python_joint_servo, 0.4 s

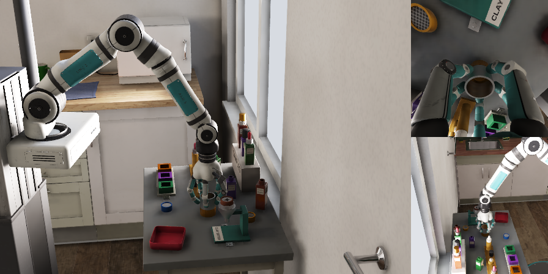R joints -7 46 104 0 31 -154, 576 67 57, -1 0 -100, -94 33 1, 51, tips 0 -34 146, 32 -10 147, 20 27 147, -20 27 147, -32 -10 147. Torso joints 801. Camera 789 -1593 968, -12 92 -38, 99 12 -2
arm.servo_j([-0.127, 0.796, 1.809, 0.003, 0.540, -2.680])
arm.gripper.move(0.051)
arm.move_thumb(0.000, -0.034, 0.146)
arm.move_index(0.032, -0.010, 0.147)
arm.move_middle(0.020, 0.027, 0.147)
arm.move_ring(-0.020, 0.027, 0.147)
arm.move_little(-0.032, -0.010, 0.147)
torso.move(0.801)

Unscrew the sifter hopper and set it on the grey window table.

arm.gripper.move(0.064)
arm.move_thumb(0.000, -0.040, 0.147)
arm.move_index(0.038, -0.012, 0.146)
arm.move_middle(0.025, 0.032, 0.147)
arm.move_ring(-0.024, 0.033, 0.147)
arm.move_little(-0.038, -0.012, 0.147)
